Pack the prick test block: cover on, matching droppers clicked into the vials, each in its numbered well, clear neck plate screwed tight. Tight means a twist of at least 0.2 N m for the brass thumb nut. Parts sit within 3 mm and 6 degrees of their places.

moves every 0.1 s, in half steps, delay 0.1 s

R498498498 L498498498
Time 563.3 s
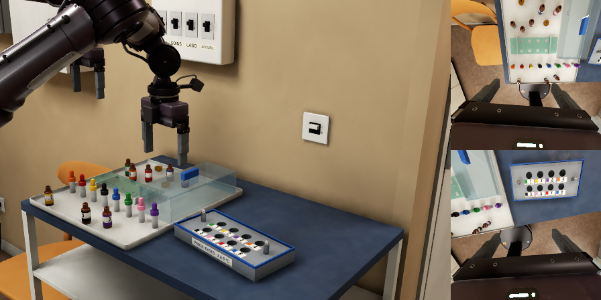C518 R467596521500600500570500429110e455511448 L406578599500600500570500429110e335503573

R498494498 L498494498
R498482498e500486508 L498484498e508488500
R498468498e502468508 L497468497e506470501
R498454498e500458508 L495454497e508460500
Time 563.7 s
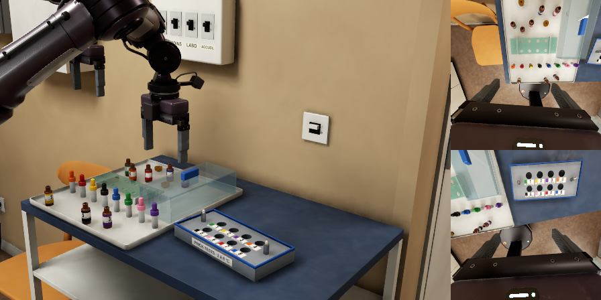C518 R467592521500600500570500429110e455507448 L407574599500600500570500429110e335500573

R497446497e497456507 L495446497e509458496
R498448498e497458507 L498448498e511458495
R498458498e500460508 L498458498e510462498
R498460498e500462508 L498462498e510464500
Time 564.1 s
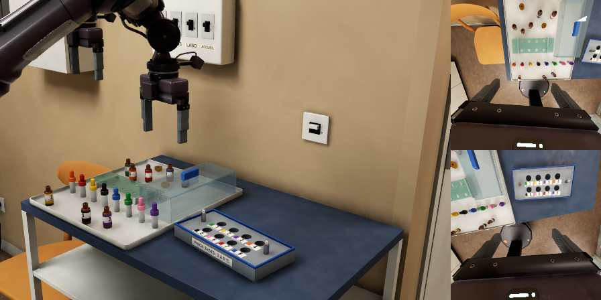C518 R467581521500600500570500429110e455497448 L406563599500600500570500429110e335490572

R498462500e502464508 L498462500e508464500
R498460500e502462508 L498460498e508462500
R497458497e500460508 L498458498e508462500
R497462497e502462508 L497462497e509464502
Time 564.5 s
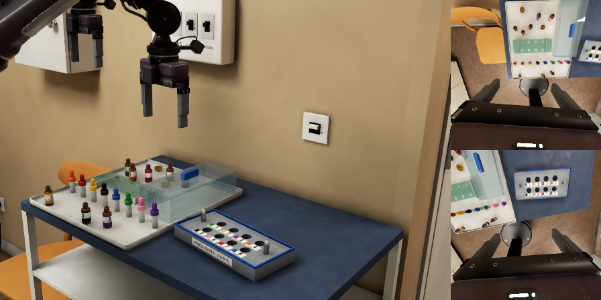C518 R467572521500600500570500429110e455488448 L407555599500600500570500429110e335481572

R497476497e504470509 L497476497e507472505
hold
hold
R498498500
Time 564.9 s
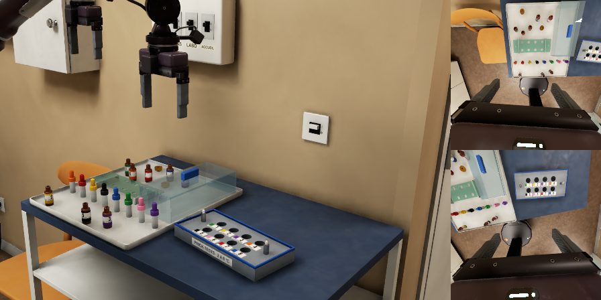C518 R467570521500600500570500429110e455484448 L406552599500600500570500429110e335477573

hold
hold
B500500499
B502499492
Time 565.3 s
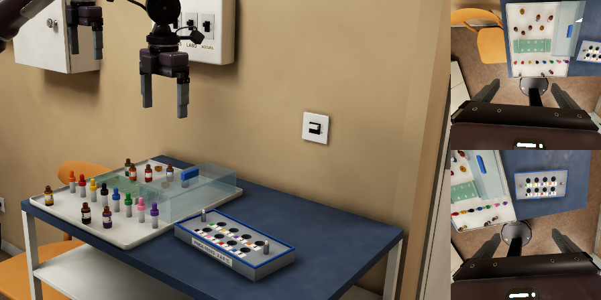C518 R467570521500600500570500429110e455484448 L407552599500600500570500429110e335477573

B505497481
B509495469
B512493458
B515491448
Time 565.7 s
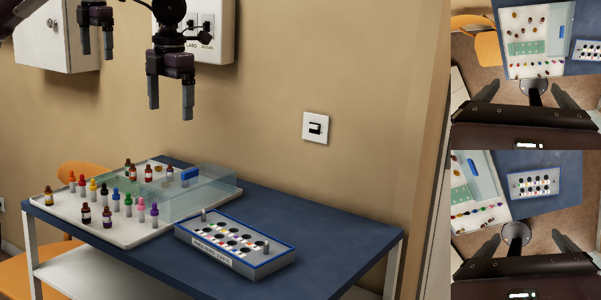C518 R475569511500600500564500423110e457484439 L421552594500600500564500423110e348477574

B517489439
B518488433
B519488429
B519487426
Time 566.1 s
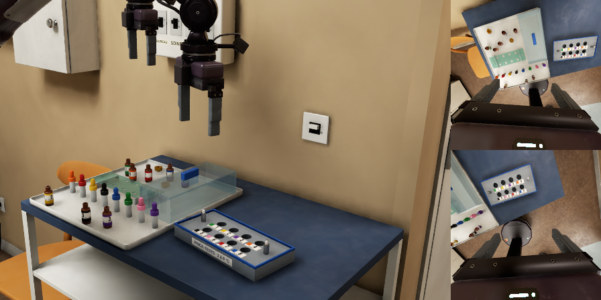C518 R491570485500600500547500412110e458484418 L455552577500600500547500412110e378477573

B520487424
B520487425
L498498498 B519487428
B518488433
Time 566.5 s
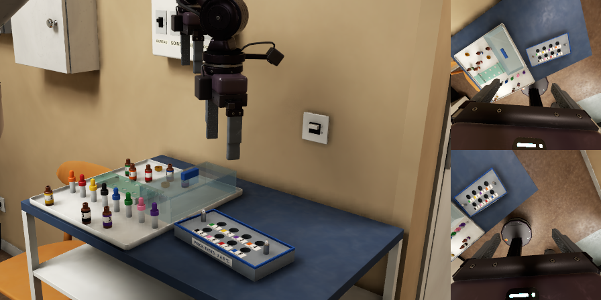C518 R501570452500600500525500403110e454484394 L487552550500600500525500403110e411477563

B516490440
B514491448
B512493457
B509495468
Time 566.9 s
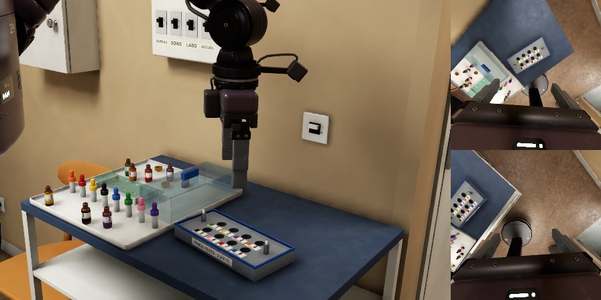C518 R503570425500600500508500400110e447484378 L507552524500600500508500400110e433477552

B505497480
B502499491
hold
hold
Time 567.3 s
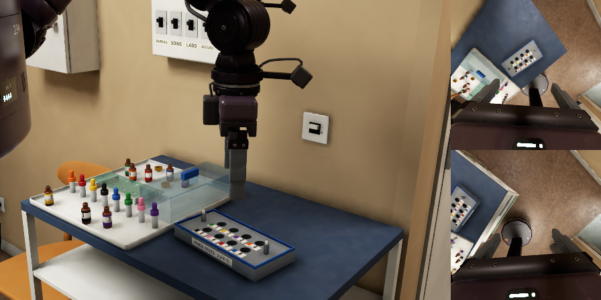C518 R503569422500600500505500400110e445484375 L509552520500600500505500400110e438477549

hold
hold
hold
hold
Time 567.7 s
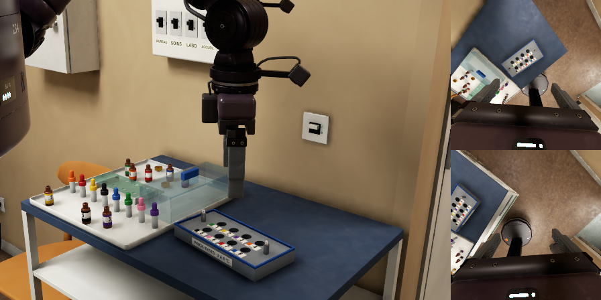C518 R503569422500600500505500400110e446484375 L509552521500600500505500400110e438477549

hold
hold
hold
L496518501500500500460
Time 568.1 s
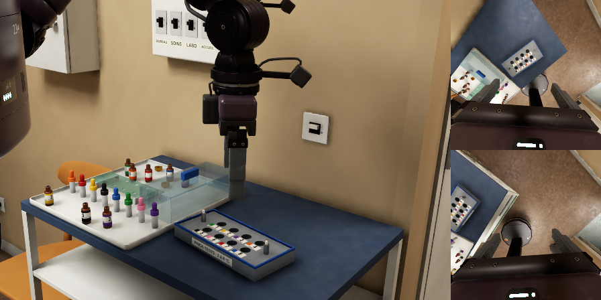C518 R503569422500600500505500400110e446484375 L509552521500600500505500400110e438477549

L497542503500502500460
L495570507500504500460
L494590512500506500500
L490600521500508498460e517540529
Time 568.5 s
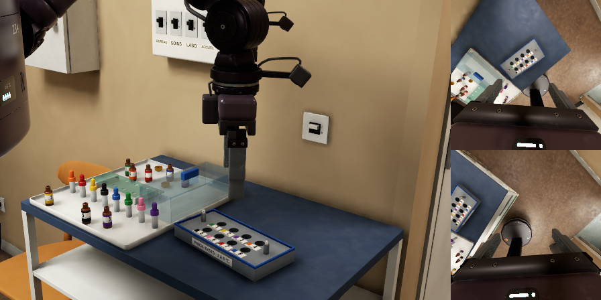C518 R503570422500600500505500400110e446484375 L509569522499600500502500400077e441483554

L486600530500508498460e514548536
L482596539500510498463e513558542
L477592546500512500500e508562545
L476586557500512500500e501562549
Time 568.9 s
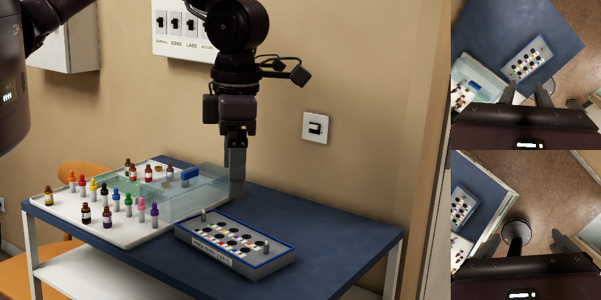C518 R503569422500600500505500400110e446484375 L505591532500600500493500400033e443495564

L474580565500512500500e489562554
L471570572500514498500e481560553
L468564577500516500500e472554551
L465556584500516500500e466548549
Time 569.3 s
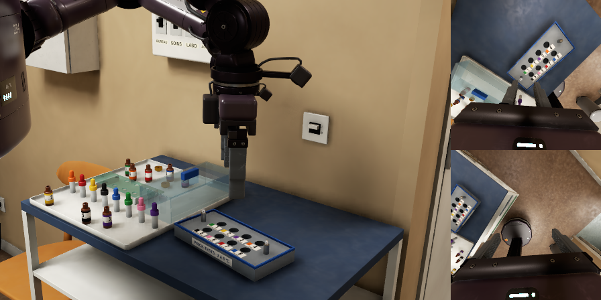C518 R503569422500600500505500400110e446484375 L500605546500600500484500401033e437507577

L464550588500516500500e461542546
L463542590500516500500e456540543
L463538592500516500500e457536536
L462532595502516500500e458526530
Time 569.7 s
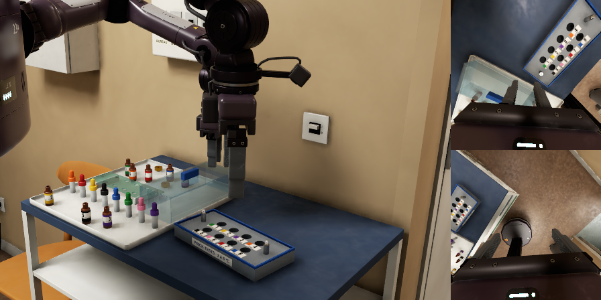C518 R503569422500600500505500400110e446484375 L492615566500600499472499404033e427516587

L462526595502516500500e455530528
L460524595500516500500e458526524
L460522597500518500500e461520519
L462518597502518500500e465520516
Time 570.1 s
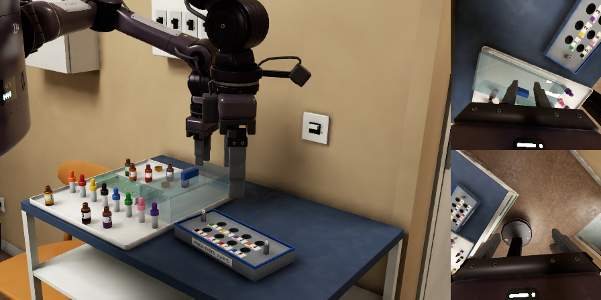C518 R503569423500600500505500400110e446484375 L484621588500600499459499409033e416522593

L462518595502518500500
L462518595500518500500
L462518595500520500500
L464522586502520500500
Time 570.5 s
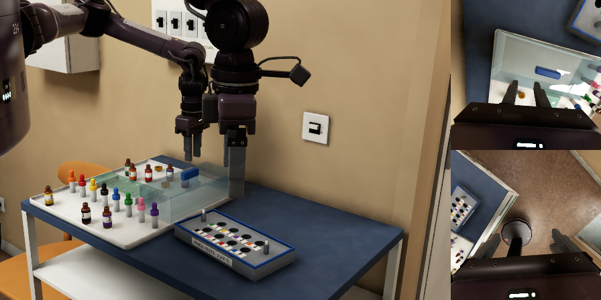C518 R503569423500600500505500400110e446484375 L476626610500600499447499415033e409525595

L469526572502518500500e504520501
L480528548502514500500e509522496
L487528523500510500500
L495520507500506498500
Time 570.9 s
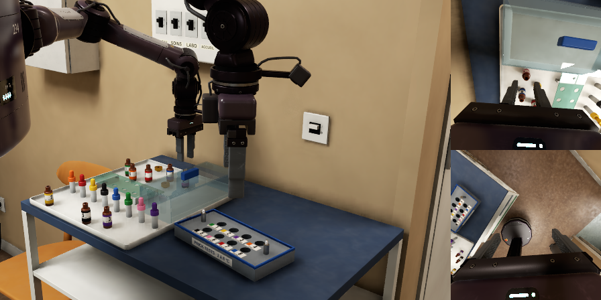C518 R503569423500600500505500400110e446484375 L471633621500600499438499422033e410529595

L498514498
L497508497502500500500
L498504498
L498500498
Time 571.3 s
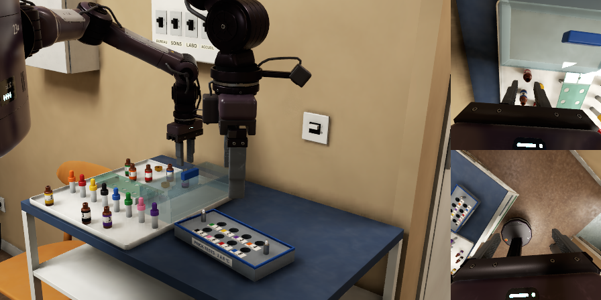C518 R503569422500600500505500400110e446484375 L471635622500600500437500422033e410529595

hold
hold
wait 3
L497496495
hold
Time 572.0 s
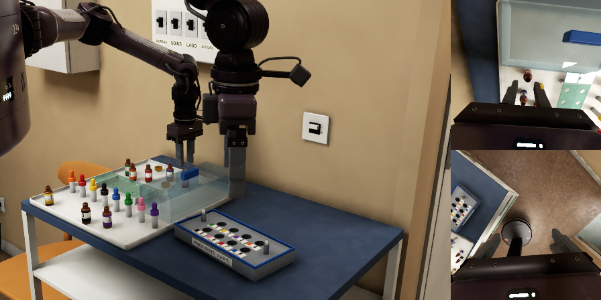C518 R503569422500600500505500400110e446484375 L471635621500600500437500422033e410529595

L497496497
hold
hold
L497510495
L496522493
